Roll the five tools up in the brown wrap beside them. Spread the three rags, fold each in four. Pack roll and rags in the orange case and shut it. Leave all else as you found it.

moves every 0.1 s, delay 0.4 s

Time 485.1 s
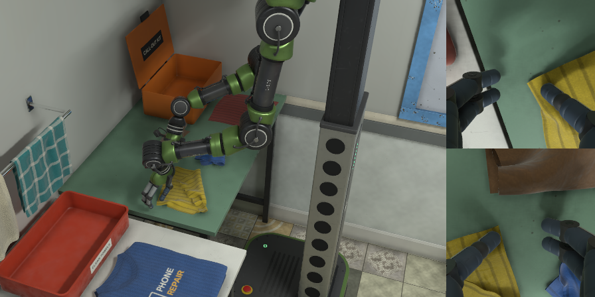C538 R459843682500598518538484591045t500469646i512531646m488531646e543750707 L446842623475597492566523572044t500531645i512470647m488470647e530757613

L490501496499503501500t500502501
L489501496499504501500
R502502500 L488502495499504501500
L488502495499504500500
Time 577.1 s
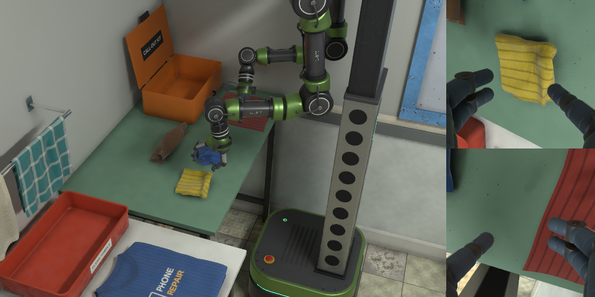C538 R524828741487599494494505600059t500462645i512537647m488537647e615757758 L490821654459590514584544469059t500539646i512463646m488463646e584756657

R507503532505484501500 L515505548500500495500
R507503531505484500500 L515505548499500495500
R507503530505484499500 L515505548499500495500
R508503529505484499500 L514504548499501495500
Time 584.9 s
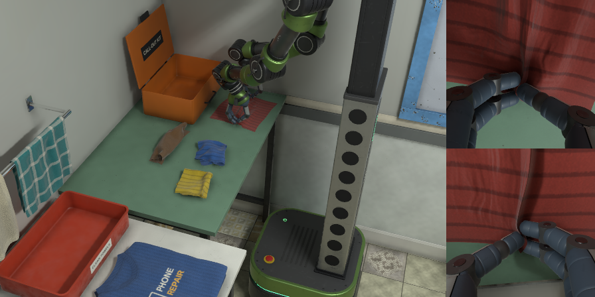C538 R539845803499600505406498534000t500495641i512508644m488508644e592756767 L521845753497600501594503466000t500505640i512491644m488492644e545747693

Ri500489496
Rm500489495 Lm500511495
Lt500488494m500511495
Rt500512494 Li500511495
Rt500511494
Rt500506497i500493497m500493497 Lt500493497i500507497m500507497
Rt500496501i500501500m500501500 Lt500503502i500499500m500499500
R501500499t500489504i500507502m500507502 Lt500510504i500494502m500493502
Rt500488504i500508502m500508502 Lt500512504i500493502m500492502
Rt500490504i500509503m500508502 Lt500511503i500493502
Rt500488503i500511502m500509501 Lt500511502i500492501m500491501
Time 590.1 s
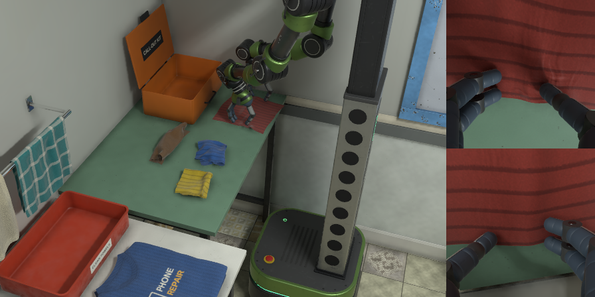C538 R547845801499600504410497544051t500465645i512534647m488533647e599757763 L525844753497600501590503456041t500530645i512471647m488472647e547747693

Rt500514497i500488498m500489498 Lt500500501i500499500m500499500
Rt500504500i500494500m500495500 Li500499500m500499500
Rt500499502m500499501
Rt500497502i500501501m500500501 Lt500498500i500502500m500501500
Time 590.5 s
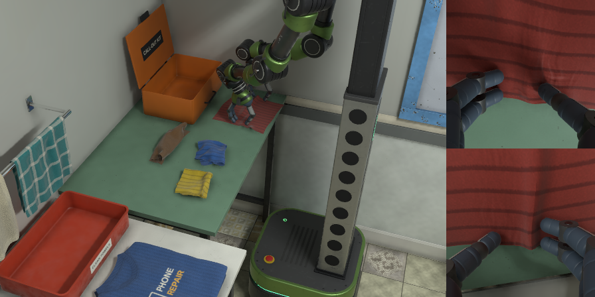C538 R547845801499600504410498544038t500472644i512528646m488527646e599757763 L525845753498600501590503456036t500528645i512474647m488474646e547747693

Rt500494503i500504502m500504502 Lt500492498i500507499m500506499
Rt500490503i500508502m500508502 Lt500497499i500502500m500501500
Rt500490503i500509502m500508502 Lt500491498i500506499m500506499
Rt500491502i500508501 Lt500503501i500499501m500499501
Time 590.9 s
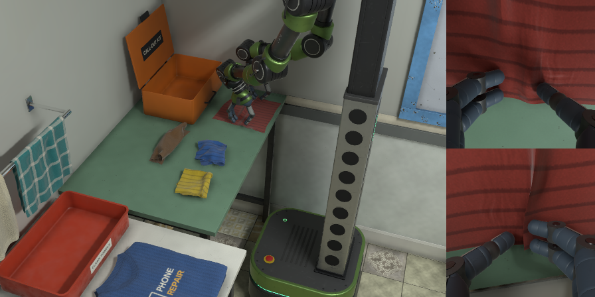C538 R547845801499600504410497544015t500484642i512516644m488517644e599757763 L525844753498600501590502456035t500526645i512474646m488474646e547747693

Rt500492501i500506500 Lm500499501
Rt500492501i500502500
L501500499t500504501
Rt500501501i500496500m500497500 Lt500502501i500501500
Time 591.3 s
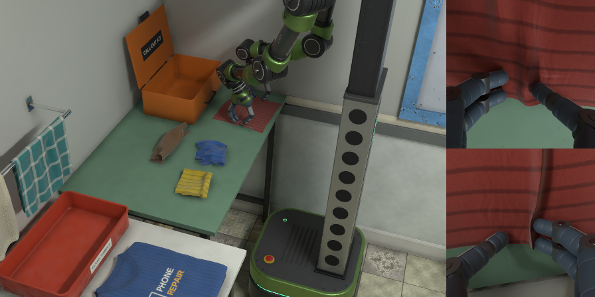C538 R546845801499600504410497544031t500477645i512525647m488525647e599757763 L525845753498600501590503456023t500519644i512479646m488478646e547747693

Rt500504500i500495500 Lt500494498i500506498m500506498
Rt500503499i500498499m500497499 Lt500487496i500512497m500511497
Rt500512497i500492498m500490498 Lt500482493i500515495m500515495
Rt500518494i500486496m500485495 Lt500488496i500510497m500510497
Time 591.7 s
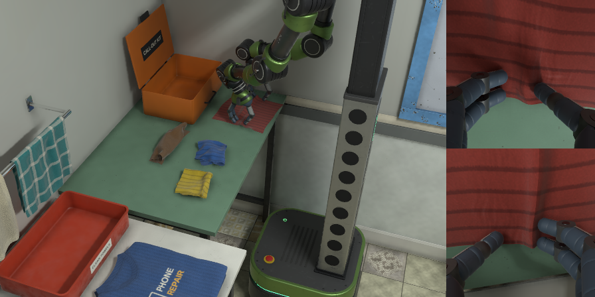C538 R547845801499600504410497544036t500473645i512526646m488525647e599757763 L525845753498600501590503456029t500523645i512477647m488477647e547747693

Rt500517494i500486496m500486495 Lt500510504i500492503m500493503
Rt500509497i500492498m500492498
Rt500489505i500507503m500510504 Li500490503
Rt500484506i500512504m500514504
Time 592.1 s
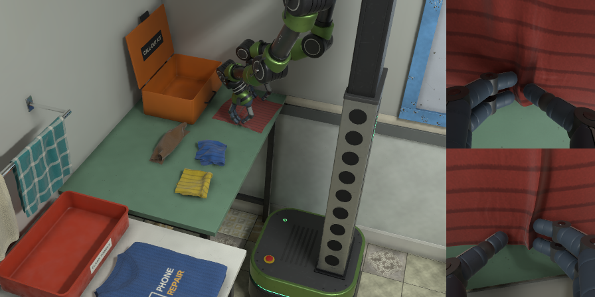C538 R547845801499600504410498544021t500481644i512520645m488518646e599757763 L525845753498600501590503456003t500509640i512490643m488489643e547747693

Rm500512503 Lt500503501
Rt500492502i500508502m500509502 L500499499
Rt500494502i500503501m500503501 Lt500503501
Rt500494502
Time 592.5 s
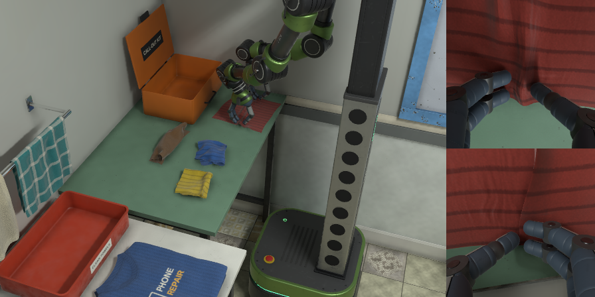C538 R547845801499600504410497544015t500484644i512515645m488515645e600757763 L525845753497600501590503456023t500520645i512480647m488480647e547747693

L501500499
Rt500494502m500499500 L501499499t500505501i500496500m500496500
L501497499t500506501
L500496500500500499500t500508500i500495500m500495500
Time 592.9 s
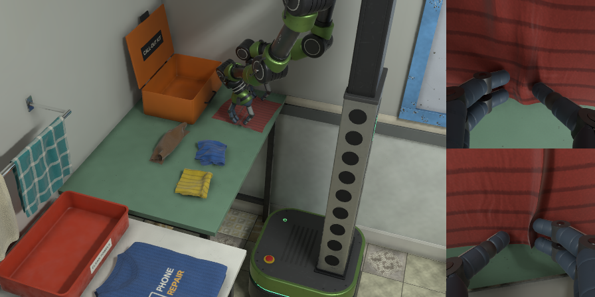C538 R546845801499600504410497544027t500479645i512522647m488523647e599757763 L525844753498600501590503456025t500522645i512480647m488480647e547747693

L497496502500501498500t500508500i500493500m500493500
Rt500495501 L494497505t500504499
L494500504500501499500
L496502503
L498504501t500499500
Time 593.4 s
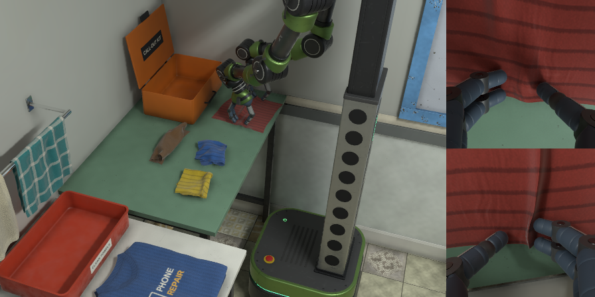C538 R546844801499600504410497544028t500477646i512523647m488522647e599757763 L525844753498600501590502456037t500529646i512475647m488475647e547747694

L500503500
hold
L501501499
hold
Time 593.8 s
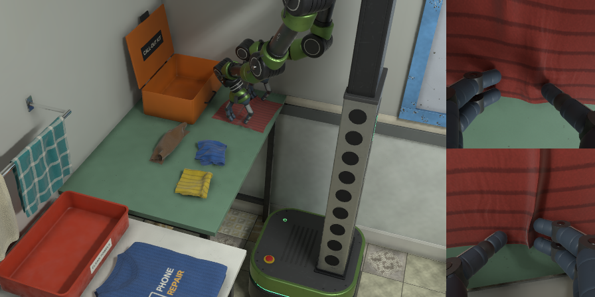C538 R546844801499600504410497544029t500476645i512523647m488522647e599757763 L523844754500600501589501455044t500532645i512470647m488471647e545745697

hold
R501502498501500501500t500499501i500498500m500498500 Lt500498500i500502500m500502500
R501503498502500502500t500503499i500497499m500497499 Lt500496499i500504499m500503499
Rt500512496i500490497m500491497 Lt500488497i500510498m500510498
Rt500519493i500485495m500485495 L502501498t500480494i500516496m500516496
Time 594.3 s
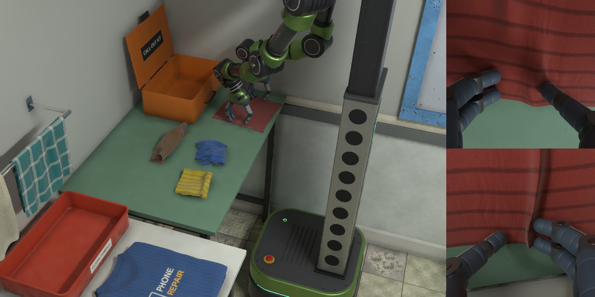C538 R546844801499600504410497544029t500476645i512523647m488522647e599757763 L523845755500600501589501454043t500531645i512470647m488470647e544744698

Rt500519493i500485495m500485495 L503501498t500480494i500516496m500516496
R499500499t500513495i500489496m500489496 L504501498t500485495i500514497m500513497
R498500500t500508498i500492498m500492498 L504500498t500490497i500510498m500510498
R498500500t500507498i500493498m500492498 Lt500493498i500508498m500508498
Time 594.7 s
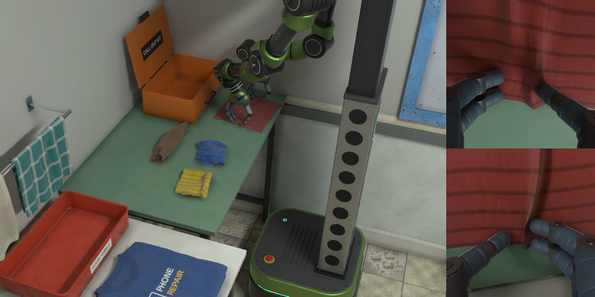C538 R547845801498600506410495544009t500487642i512514644m488513644e600758762 L523845755499600501589501454023t500519643i512479645m488479645e544744698

R498500500i500492498 L503499498t500493498i500507498m500508498
Rt500508496i500491497m500491497 Li500508498
Rt500509496 Lt500492498m500508498
Rm500491497 Lt500491497i500509497m500509497
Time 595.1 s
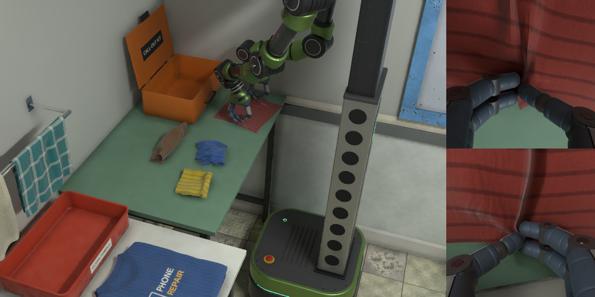C538 R546845801498600506410495544000t500495640i512507643m488507643e600758763 L524845754499600501589501455000t500507639i512491643m488490642e544745697

Li500510497
Rt500510496i500491496m500491496 Lt500490496m500510496
Li500511496
Lm500511496
Ri500490496m500490496 Lt500489495
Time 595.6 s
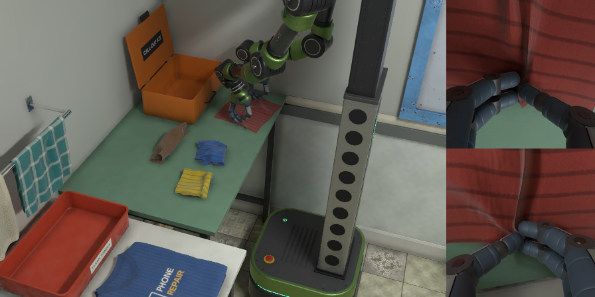C538 R546845801498600506410495544000t500495640i512506644m488506644e599757763 L524845754499600501589501455000t500506641i512491644m488491644e545745697

Li500512495
Rt500510495
hold
Rt500511495
hold
R499500499
R497500500500499500500
R494500501500498500500 L500500498500499500500
R490499502500497500500 L500499497500497501500
R487498503500496500500 L500499497500496501500
R485498503500496500500i500489496 L500499497500495501500
R485498503500496500500 L499499497500495500500m500511495
R485499502500496499500m500489495 L499499497500495500500
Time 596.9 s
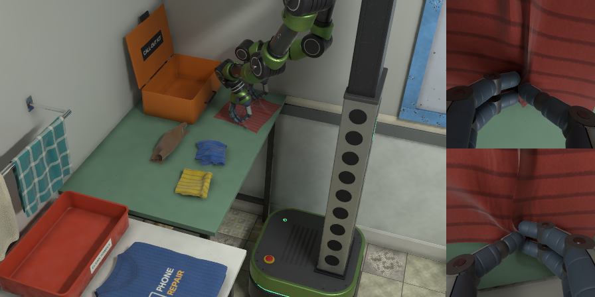C538 R545845801498600506410495543000t500495641i512506644m488506644e599757763 L524845754499600501589501455000t500507641i512491645m488491644e545745697

R485499502500496499500t500512494i500489495 L499500497500495500500
R487500501500496499500 L499501497500496500500
R490500501500497499500m500489495 L499501498500497500500i500512495
R495501500t500506497i500494497m500493497 Lt500493497i500508497m500507497
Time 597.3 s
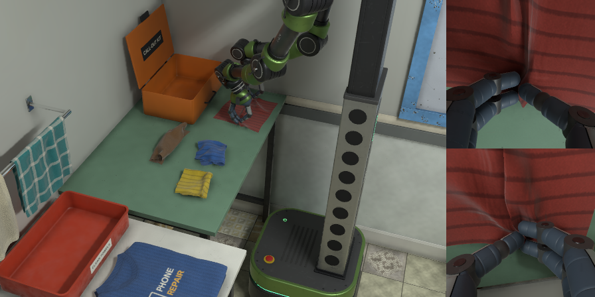C538 R540845803498600506408496539000t500495641i512506644m488506644e594757766 L524845753499600501592502460000t500507641i512491645m488491645e546746694

Rt500496501i500503500m500502500 Lt500504502i500498500m500498500
Rt500484504i500514502m500514502 Lt500514504i500489502m500489502
Rt500488504i500510502m500510502 Lt500513504i500491502m500491502
R501499499t500483503i500518502m500516502 L501499499t500517503i500485502m500484502
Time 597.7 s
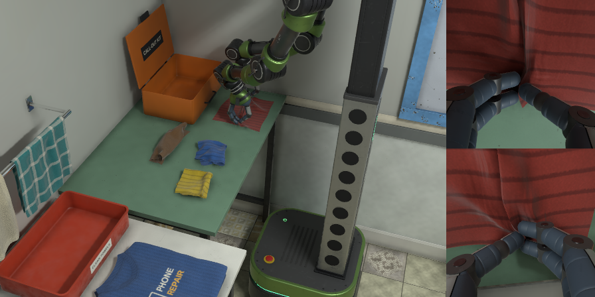C538 R535845804499600505406497535000t500495641i512506644m488506644e589756768 L523845753499600500593501464000t500507641i512491645m488491645e546747694

Rt500482502i500519501m500513501 Lt500515501i500485501m500484501
Rt500482501i500518500 Lt500514501i500486500m500486500
Rt500486501i500509500m500504500 Lt500511501i500490500m500490500
Rt500490501i500499500
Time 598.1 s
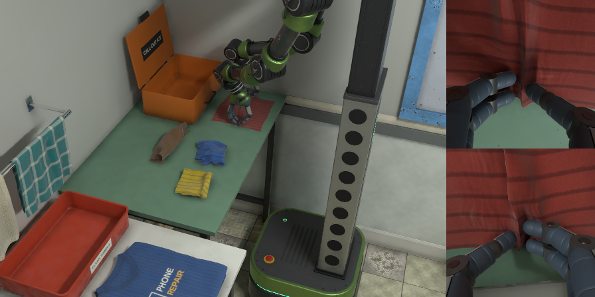C538 R534845804499600505406497534012t500486644i512514645m488515646e588755769 L523845753499600500594501465014t500516644i512485646m488485646e546747694

Rt500502500m500496499 Lt500502500i500500499m500499500
Rt500513498i500491499m500491498 Lt500490498i500509499m500509499
Rt500522495i500487497m500485496 Lt500481495i500516497m500516497
Rt500521493i500486496m500486495 Lt500478493i500517496m500518496
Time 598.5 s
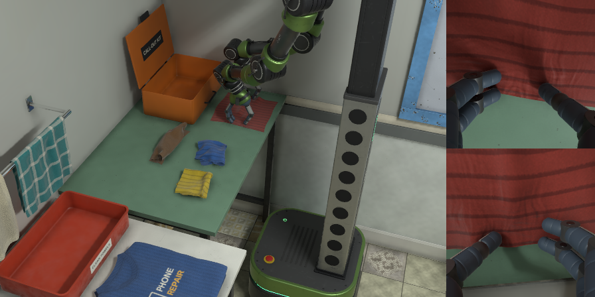C538 R534844804499600505406497534043t500469645i512532646m488527647e588755769 L523845753499600500594501465043t500530645i512469647m488469646e546747694

Rt500512496i500491498m500491497 Li500512497
Rt500499500i500499500m500501500 Lt500498499i500502499m500502499
Rt500485505i500510503m500514504 Lt500514505i500490503m500490503
Rt500478506i500516503m500520504 Lt500523507i500483504m500483504
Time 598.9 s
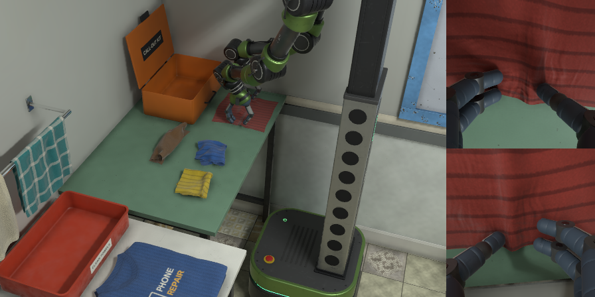C538 R534845804499600505406498534025t500479643i512524645m488519645e588756769 L523845753499600500594501465030t500522644i512475645m488475646e546747694

Rt500482504m500517503 Lt500519505i500485503
Rt500488502i500510501 Lt500511502m500491501
Rt500491501i500504500 Lt500507500m500495500
Rt500493501i500501500 Lt500506500
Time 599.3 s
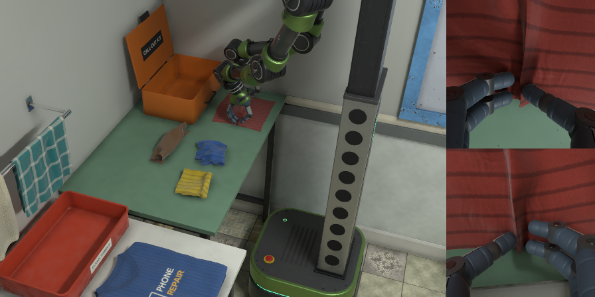C538 R534845804499600505406497534022t500481643i512521645m488519645e588756768 L523845753499600500594501465021t500518642i512480645m488480645e546747693

R501500499t500494501 Lt500506500
R501499499 L501498499
R501497499 L501496498t500504501
R501495499t500499500m500499500 L501494499t500502501
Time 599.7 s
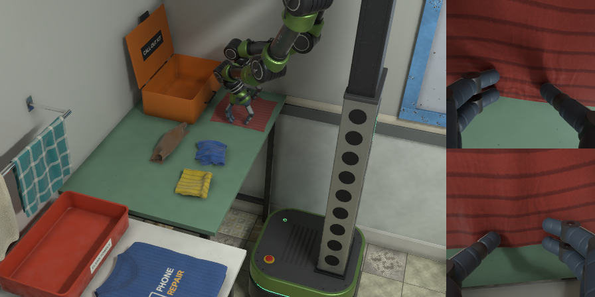C538 R534845804499600505406497534046t500468645i512532646m488531647e588755769 L523845753499600500594501465045t500531645i512469647m488469646e546747694

R501494499t500506499i500497500m500496499 L500494499t500497500i500503500m500502500
Rt500512498i500493499m500493499 Lt500490498i500507499m500507499
Rt500502500i500499500m500499500 Lt500497500i500502500m500502500
Ri500503501m500504501 Li500497500m500498500
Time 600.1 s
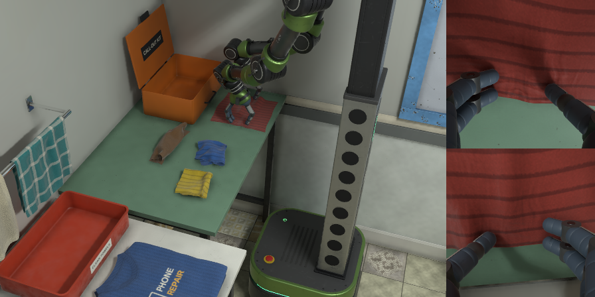C538 R534844804499600505406498534051t500464646i512532646m488532647e588756768 L523844753499600500594501465051t500536645i512468647m488468646e546747693

Ri500504501 L501499499
hold
hold
hold
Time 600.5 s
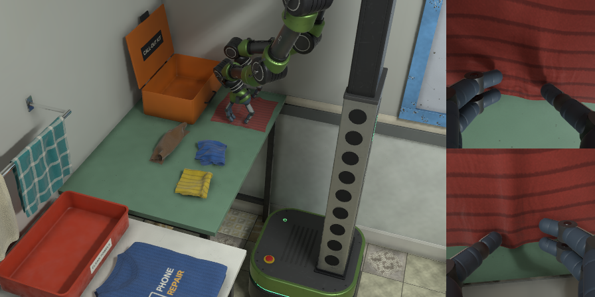C538 R534843804499600505406497534040t500471645i512528646m488527646e589756768 L523843753499600500594501465041t500531645i512472646m488471646e546747692

hold
R501499499
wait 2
R504498498t500502500i500498500m500498500 L499499499t500498499i500501500m500501500
R507498497500500501500t500507499i500495499m500495499 L498500500t500493499i500504500m500504500
R510497496t500505500i500495500m500495500 L496500500t500499500i500501500m500500501
R512497495500500502500t500505500i500495500m500495500 L496500501t500493498i500506499m500505499
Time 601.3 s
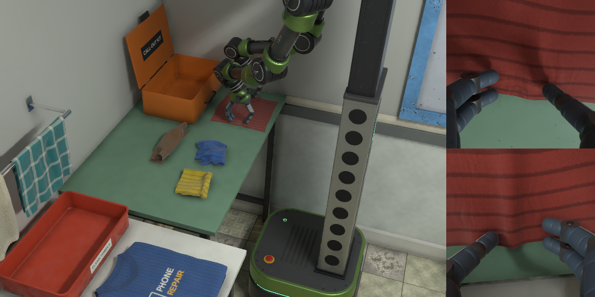C538 R534843804499600505406497534048t500467645i512532647m488532647e589756768 L523843753499600500594501465048t500533646i512468646m488468646e546748692

R513498495t500504500i500496500m500495500 L496500500t500499500i500503500m500503500
R512499496501500501500t500502500i500498500m500498500 L497501500t500495499i500504499m500504499
R509501497t500509497i500493498m500493498 L498501500t500489497i500508498m500509498
R507502497t500502500i500498500m500498500 L499501500t500499500i500501500m500501500
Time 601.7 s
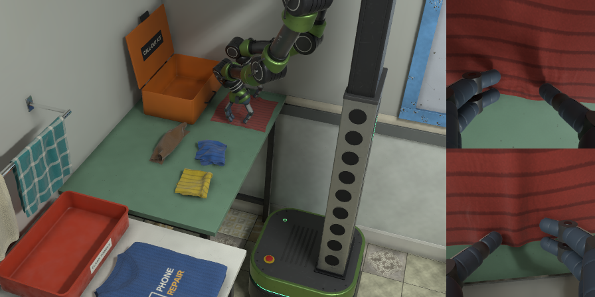C538 R536842803498600505406497534039t500472645i512528646m488528646e591756767 L523843753499600500594501465042t500529645i512470646m488470646e546747693

R505503498t500506499i500495499m500495499 L500502499t500505502i500498501m500498501
R503503498500500501500t500498502i500500501m500500501 Li500496502
R503504498t500502500i500498500m500498500 L501502499
R503504498t500497501i500501501m500501501 L501502499
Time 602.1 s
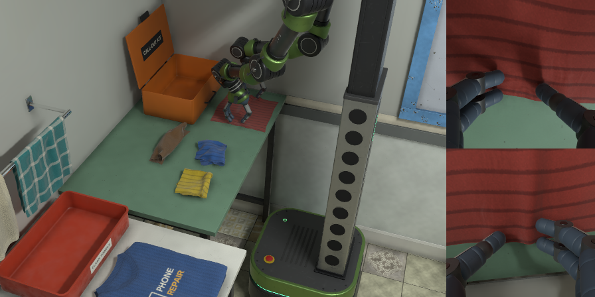C538 R540842802497600506406495534030t500476645i512524646m488524646e596757765 L521843754499600500594501465031t500523644i512475645m488475645e544746694

R502503499 L501502499
R501502499
R501501499 Lt500501500
hold
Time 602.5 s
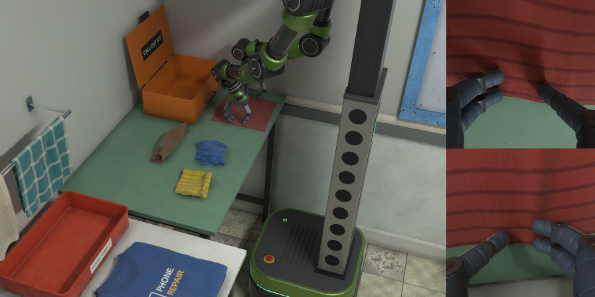C538 R541844802496600506406495534025t500479645i512521646m488521646e597757764 L521844754499600500594501465037t500527645i512473647m488473646e544746695

hold
R501501499t500502500i500497499m500497499
Rt500510497i500491497m500491497 Lt500502501
R501502499t500517493i500486495m500486495
Rt500516493i500486495m500486495
Rt500507497i500493498m500493498
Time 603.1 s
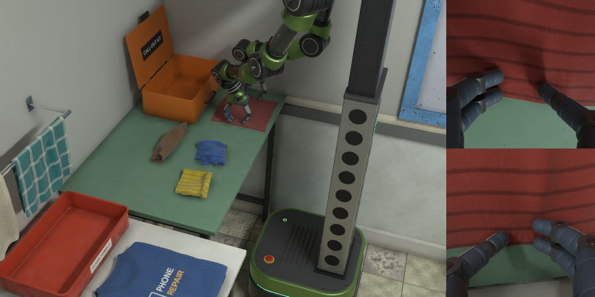C538 R542844802496600506406495534026t500479645i512522647m488521647e597757764 L521845754499600500594501465037t500527645i512473647m488473646e544745696

Rt500487506i500510504m500510504
Rt500487507i500510505m500510505 Lt500498499i500503499m500501500
Lt500492498i500507498m500505499
Rt500495503 Lt500487496i500510497m500509498
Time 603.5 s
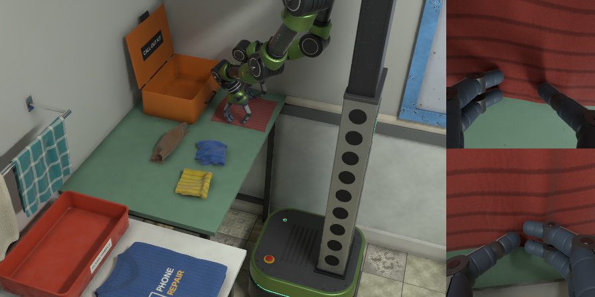C538 R542845802496600506406495534000t500495639i512508642m488508642e597757764 L521845754499600500594501465037t500528645i512473647m488473646e544745696

Rt500495502 Lt500488497i500509498m500510498
Rt500495502 Lt500494499m500506499
Rt500501500i500497499m500497499 Lt500492498i500507499m500508499
Rt500508497i500492497m500491497 Lt500495500i500505500m500504500
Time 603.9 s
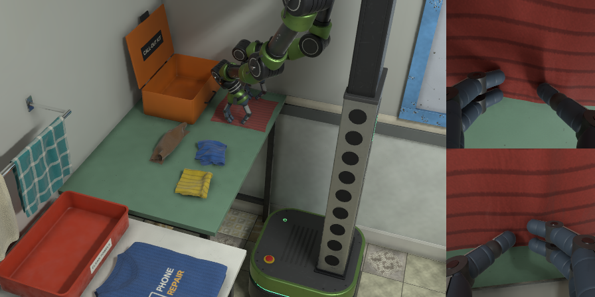C538 R542845802496600506406494534013t500486644i512516646m488516646e597757764 L521845754499600500594501465033t500525645i512476646m488474646e544745696

Rt500515493i500486495m500486495 Lt500499501i500502501m500502501
Rt500515493i500488495m500488495 Lm500499501
R500500499t500508497i500493498m500493498 Lt500503502
Rt500488506i500508504m500509504 Li500499501
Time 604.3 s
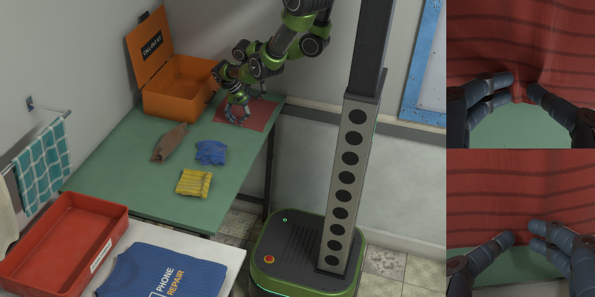C538 R542845802496600506406495534012t500486644i512515646m488515646e597757764 L521845754499600500594501465010t500512642i512486644m488485644e544745695

Rm500509504 Lt500503501i500498501m500498501
Lt500504501i500497501m500497501
Rt500493503i500506502 Lt500505501i500496501m500497501
Rt500493503i500505502 Lt500504501i500496501
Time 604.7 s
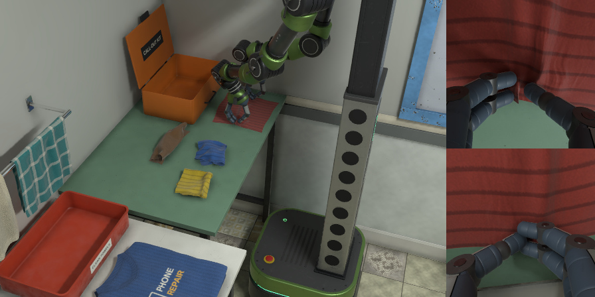C538 R542845802496600506406495534000t500497640i512506643m488506643e597757764 L521845754499600500594501465010t500513644i512487645m488486645e544745695

Rt500492503i500505501 Lt500504502
Rt500492503i500504501
Rt500492503 Lt500504502
Rt500492503i500501500
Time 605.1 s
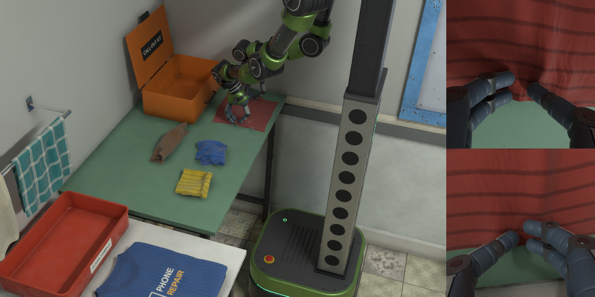C538 R541845802496600506406494534006t500489644i512512646m488513646e597757764 L521845754499600500594501465015t500516644i512484646m488484646e544745695

Rt500489503i500501500m500503500
R502499499500500499500t500487502i500502499m500504500
R501496499i500501500m500502500
R499494500500500499500t500481501i500508500m500509500
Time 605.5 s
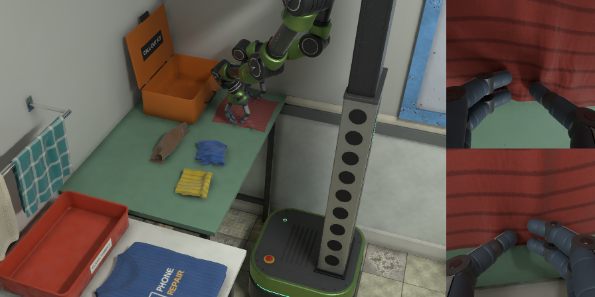C538 R541844802496600506406494534011t500487645i512516647m488514647e597757764 L521845754499600500594501465019t500518646i512482646m488483646e544745696

R497494501t500490500i500503500m500504500 Lt500504501
R496496501t500494499i500510500m500510500
R496499501t500498499i500511500m500511500
R497502500t500499499 Lt500503500
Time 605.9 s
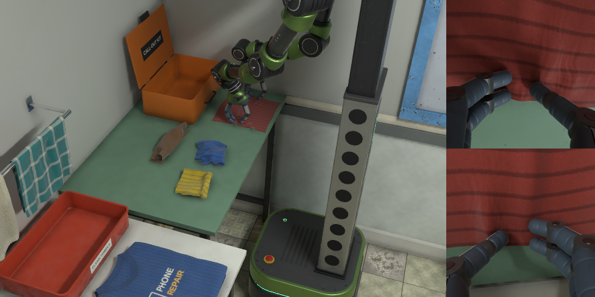C538 R541844802497600506406495534024t500476647i512518647m488517647e597757764 L521845754499600500594501465019t500519646i512482646m488483646e544745696

R499504499
R500504499
R501504499
Lt500497500i500502500m500502500
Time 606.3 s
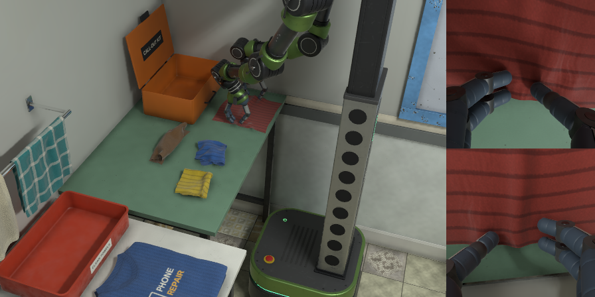C538 R540843802498600506406496534046t500467646i512530647m488530647e595757765 L521844754499600500594501465020t500520646i512482646m488483646e544745696

R501501499500500500500 Lt500493498i500505499m500505499
Lt500490497i500507498m500507498
R500501499 Lt500493498
Lt500498500i500502500m500502500
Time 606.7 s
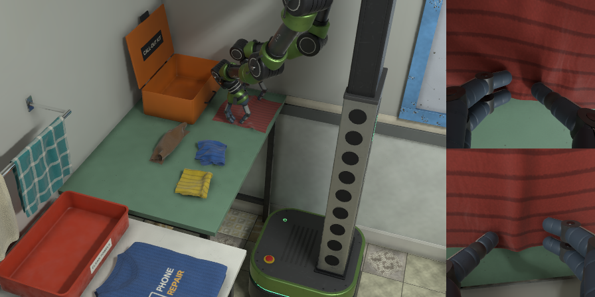C538 R540844802498600506406496535048t500467645i512532647m488532647e595757765 L521845754499600500594501465021t500520645i512482646m488483646e544745696

Lt500501501i500500501
Lt500502501i500499501m500499501
Rt500500501 Lt500502501i500499501m500499501
Rt500502501i500497500m500497500 Lt500502501m500499501
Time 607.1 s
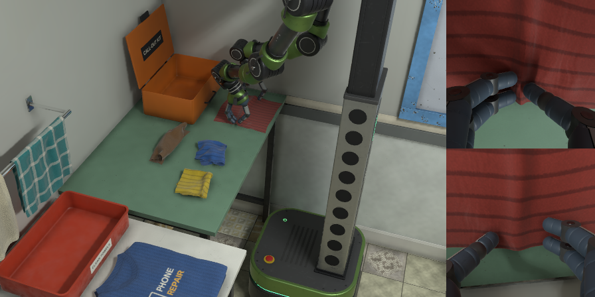C538 R540844802498600506406496535048t500467645i512532647m488532647e594757765 L521845754499600500594501465006t500511643i512488645m488489645e544745696

Rt500502500i500498500m500498500 Li500499501
R499501500t500508498i500493499m500493499
Rt500505500i500495500m500495500
Rt500506500i500495500m500495500
R499501500t500503501i500495500m500496500
Rt500506500i500495500m500495500
R498501500t500504500i500495500m500495500 L501501499t500501500i500499500m500499500
